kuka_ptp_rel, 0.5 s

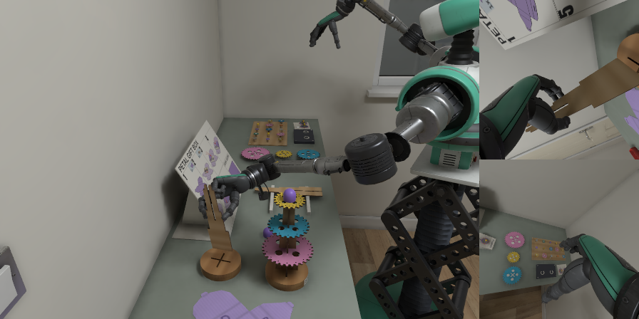R joints 112 45 -71 90 -103 96 -137, 531 -190 514, 0 0 -100, 100 0 0, 96, tips 15 -12 123, 21 106 124, 4 106 125, -13 107 122, -28 104 102. L joints 46 78 -67 93 -2 -81 30, 434 658 196, -30 92 -25, -95 -31 0, 39, tips 15 -18 124, 24 -73 125, 7 -73 126, -10 -43 56, -22 -41 51. Torso joints 326. Base. Camera -107 1247 751, 55 -71 -44, -80 -60 -3

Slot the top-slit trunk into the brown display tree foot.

R: PTP_REL {A1 0.02, A2 -0.03, A3 0.00, A4 0.04, A5 -0.01, A6 0.03, A7 0.06}
L: PTP_REL {A1 -0.67, A2 -1.31, A3 -0.36, A4 -1.80, A5 -0.79, A6 -0.02, A7 1.10}
L: GRIP(24.6)
